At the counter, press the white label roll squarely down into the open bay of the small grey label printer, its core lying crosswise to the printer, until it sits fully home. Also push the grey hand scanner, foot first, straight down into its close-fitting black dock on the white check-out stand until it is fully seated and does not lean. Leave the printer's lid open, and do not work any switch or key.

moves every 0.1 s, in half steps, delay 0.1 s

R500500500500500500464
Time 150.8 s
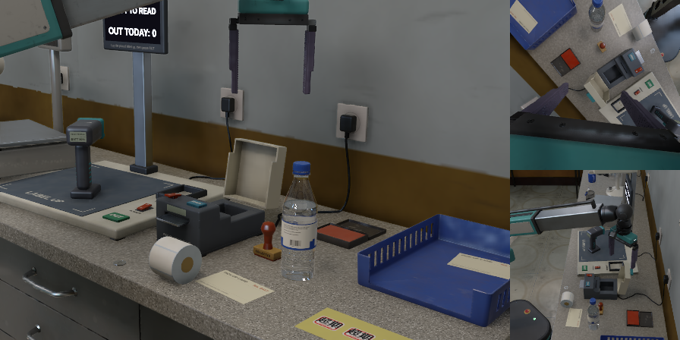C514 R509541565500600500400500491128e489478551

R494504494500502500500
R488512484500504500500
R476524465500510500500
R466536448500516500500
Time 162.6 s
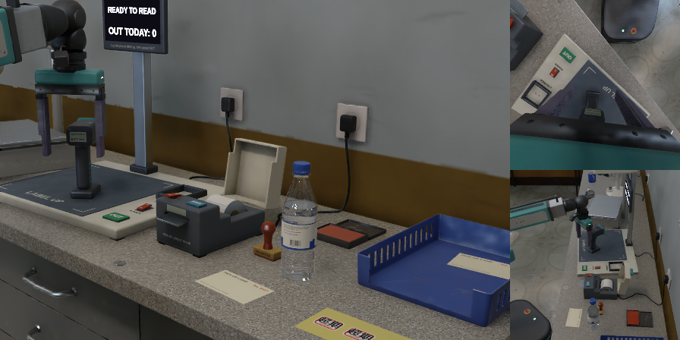C514 R408578581500600500400500503101e397512559

R502500568
R502500568
R501500558
R501500542
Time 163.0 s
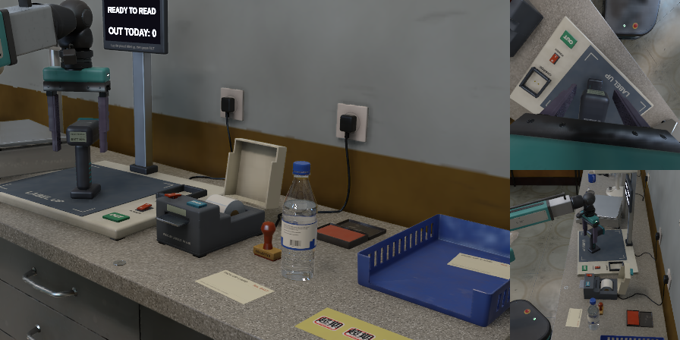C514 R408578593500600499400500503090e398511571

R501500526
R502500513
hold
R500500500502500501460
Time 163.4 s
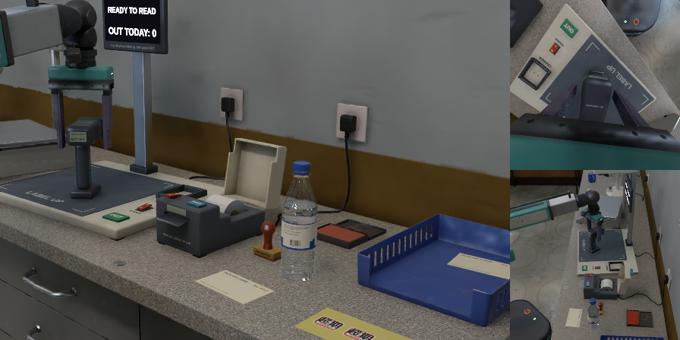C514 R409578600500600500400500503090e399511577

R500500500502500501460
R500500500500500500460
hold
R500500500500500500460
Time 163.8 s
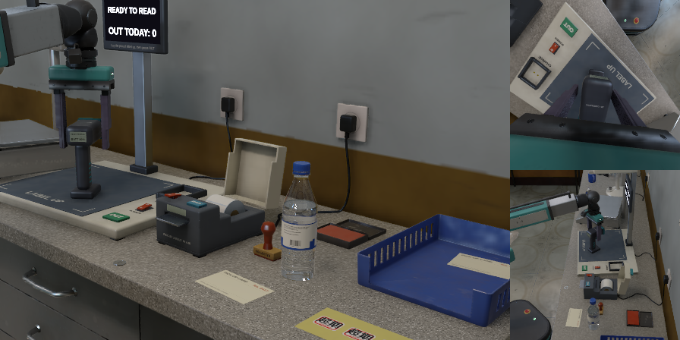C514 R409578600500600500400500503071e399511577

R500500500500500500490
R500500500500500500490
R500500500500500500490
hold
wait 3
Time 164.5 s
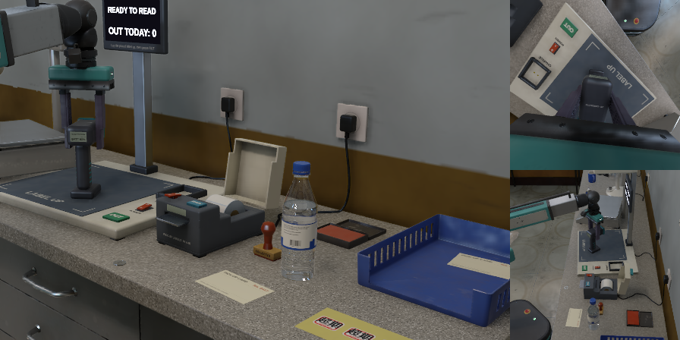C514 R409578600500600500400500503057e399511577

R504484500
R513470501500502500500
R538462502500510500500
R564464501500518500500
R584478503500526500500
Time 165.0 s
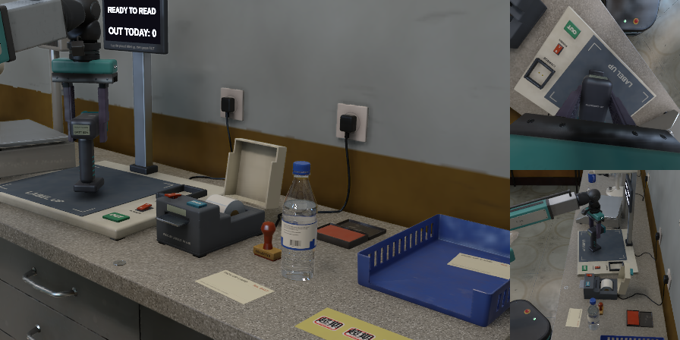C514 R412573600500600500400500506057e402507577

R589490503500532500500
R587498502500536500500
R583498500501538498500
R583498500499536497500
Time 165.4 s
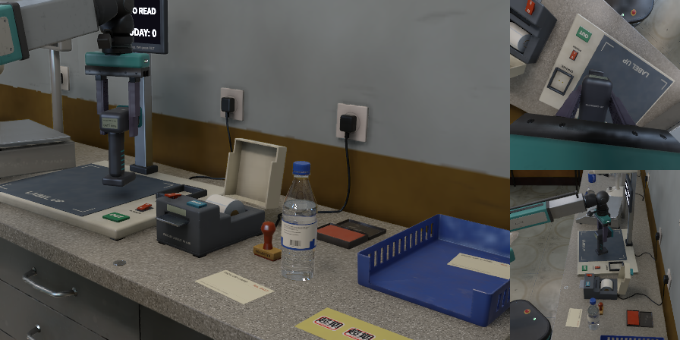C514 R430571600499600500404499527057e418505579

R585498501498536499500
R589500503500534500500
R589500503501530498500
R576502500501520498500
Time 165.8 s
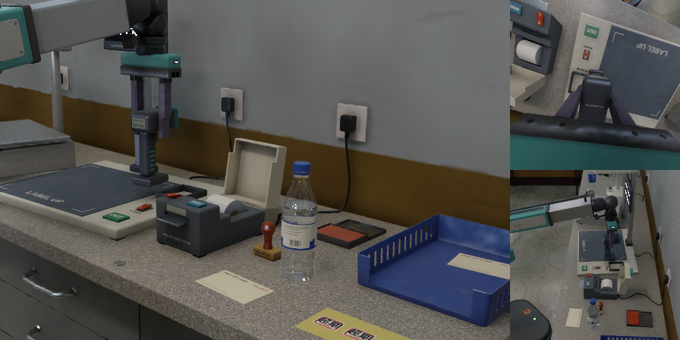C514 R448571600499600500414500551057e434504580

R562506501
R541510501500502500500
R523510500
R509506501
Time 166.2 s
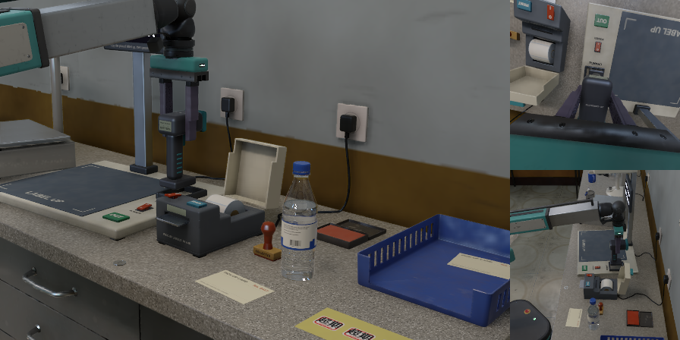C514 R461572601500600500419500559057e446506581

hold
R500498500
hold
hold
R500502500
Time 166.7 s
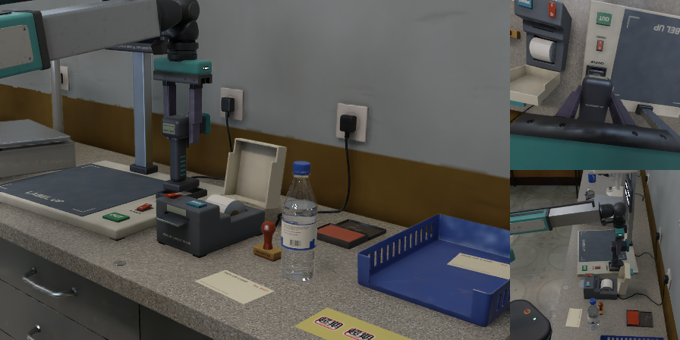C514 R462573601500600500419500559057e447507582

R500506500
R500510500
R500512500
R500514500
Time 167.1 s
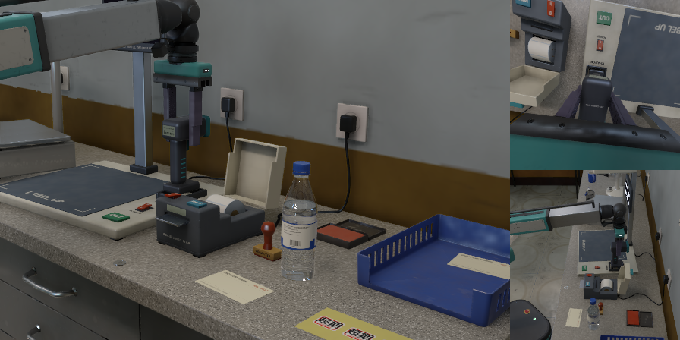C514 R462575601500600500419500559057e447508581

R500514500
R500516500
R499520502
R499524502
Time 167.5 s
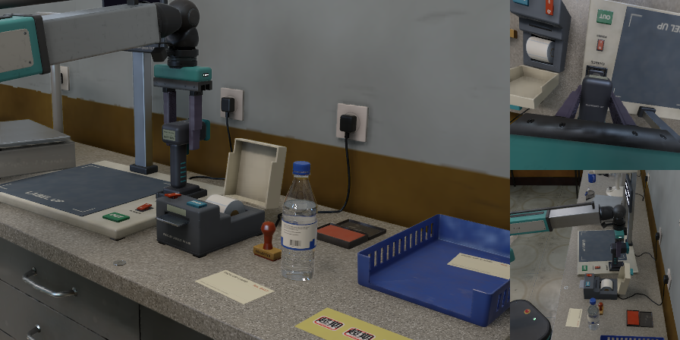C514 R462577601500600500419500559057e447510581

R499530502
R499532502
R499540502
R499542502
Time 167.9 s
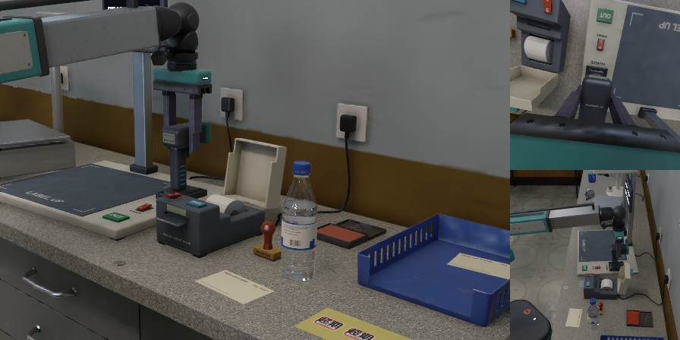C514 R462578601500600500419500559057e447512582

hold
hold
R499522502
R499506502500500500526
R500502500
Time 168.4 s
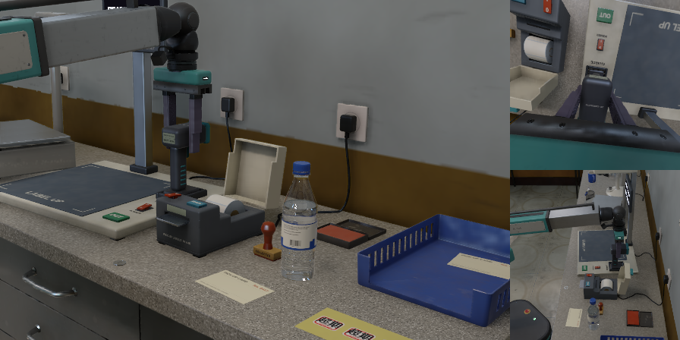C514 R462578601500600500419500559057e447512582

R500500500
hold
hold
hold
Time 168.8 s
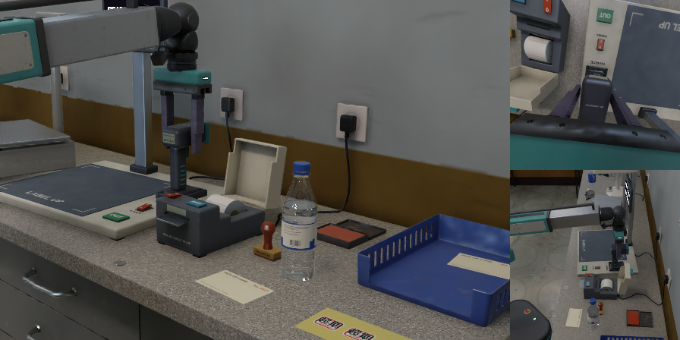C514 R462579601500600500419500559081e447511581

R499498502500500500517
R499486502
R500468500
R500442500
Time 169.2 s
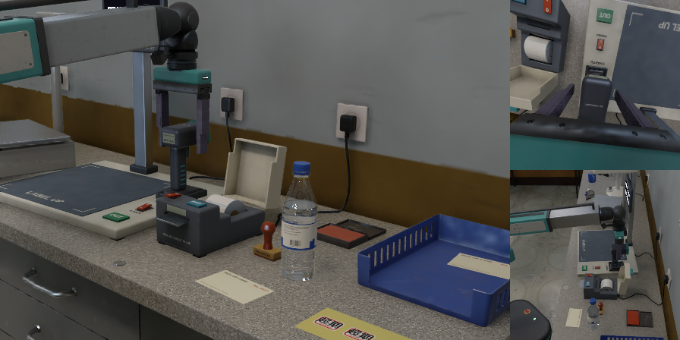C514 R462578601500600500419500559100e447510581

R500426500
R500424500
R500434500
R500452500
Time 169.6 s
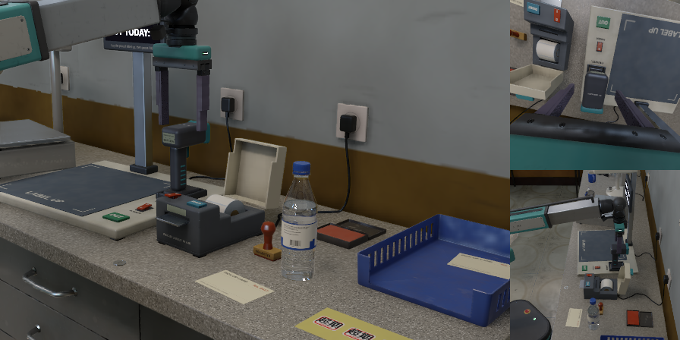C514 R462564601500600500419500559100e447498581

R502470501
R500486500
hold
hold
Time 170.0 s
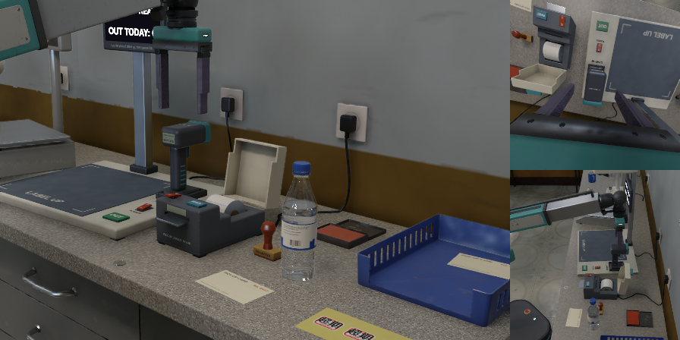C514 R462556601500600500419500559100e447492582

hold
hold
hold
hold
hold
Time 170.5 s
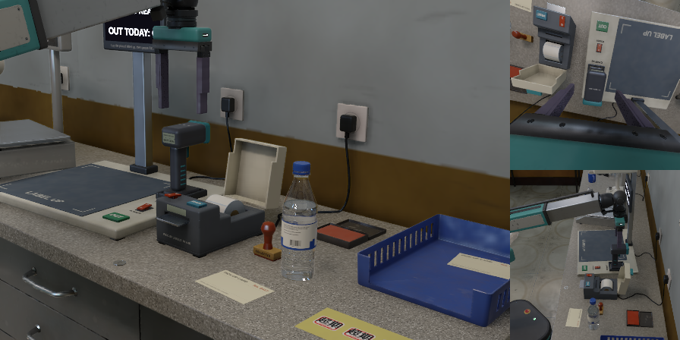C514 R462556601500600500419500559100e447492582

hold
hold
hold
hold
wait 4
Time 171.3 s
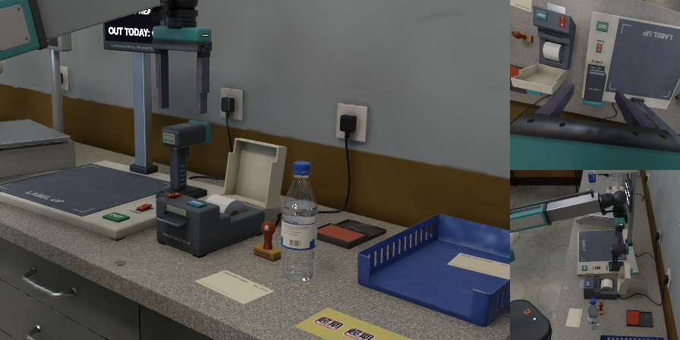C514 R462556601500600500419500559100e447492582

done
